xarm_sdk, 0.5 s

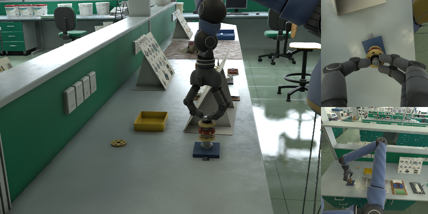R 588 -28 125, -1 1 -100, -81 59 1, 19, tips 0 -21 159, 15 20 161, -15 20 160. Camera 898 1280 590, -11 -95 -30, -99 12 -3
arm.set_servo_cartesian([588.1, -28.3, 125.1, 179.3, 0.3, -126.3])
arm.set_gripper_position(105)
arm.move_thumb(0.0, -21.4, 158.7)
arm.move_index(15.2, 20.1, 160.6)
arm.move_middle(-15.2, 20.0, 159.9)

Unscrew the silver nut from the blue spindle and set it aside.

arm.set_servo_cartesian([585.6, -29.0, 124.6, 179.5, -0.2, -180.1])
arm.set_gripper_position(108)
arm.move_thumb(0.0, -21.9, 159.0)
arm.move_index(15.2, 20.2, 160.5)
arm.move_middle(-15.2, 19.9, 160.0)
